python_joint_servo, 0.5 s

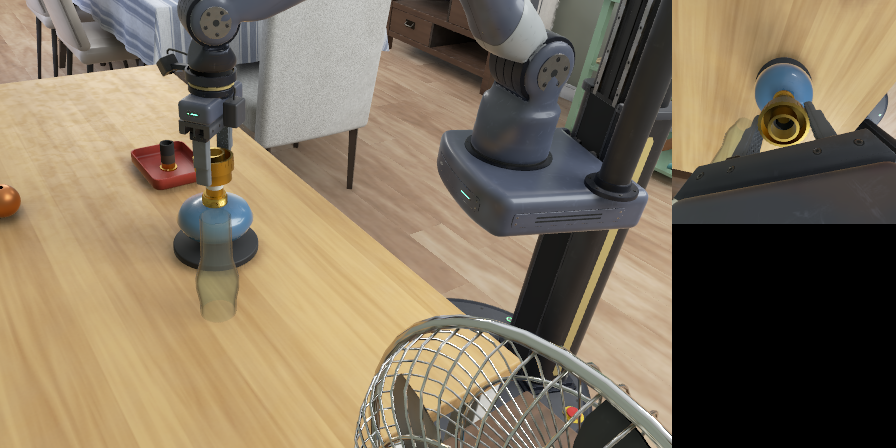R joints -11 51 62 0 67 -140, 612 108 907, 0 0 -100, -49 -87 0, 58. Torso joints 480. Base. Camera 647 926 1346, -23 -81 -55, -97 22 8
arm.servo_j([-0.192, 0.887, 1.080, 0.003, 1.176, -2.439])
arm.gripper.move(0.058)
torso.move(0.480)
base.move(0.000, 0.000, 0.000)

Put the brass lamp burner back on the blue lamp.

arm.servo_j([-0.192, 0.905, 1.088, 0.003, 1.149, -2.439])
arm.gripper.move(0.050)
